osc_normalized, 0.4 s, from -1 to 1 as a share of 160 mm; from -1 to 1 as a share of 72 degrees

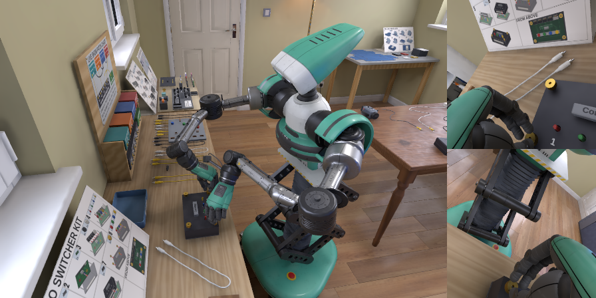R 458 -32 82, 0 1 -100, -95 31 0, 4, tips 15 37 125, 24 57 125, 6 56 126, -10 40 66, -21 39 60. L 486 126 83, 1 -1 -100, -78 -62 -1, 4, tips 15 -37 124, 24 -56 125, 6 -57 126, -10 -40 66, -21 -39 59. Base. Camera 713 768 805, -31 -78 -54, -93 37 1

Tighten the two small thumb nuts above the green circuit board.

[-0.003, -0.004, -0.002, 0.000, 0.000, 0.000, 0.93, 0.000, 0.000, 0.000, 0.000, 0.000, 0.000, 0.000, 0.000, 0.000, 0.000, 0.000, 0.000, 0.000, 0.000, 0.000, 0.000, 0.005, -0.067, 0.007, 0.001, -0.398, 0.91, 0.000, 0.000, 0.000, 0.000, 0.000, 0.000, 0.000, 0.000, 0.000, 0.000, 0.000, 0.000, 0.000, 0.000, 0.000, 0.000, 0.000, 0.000]
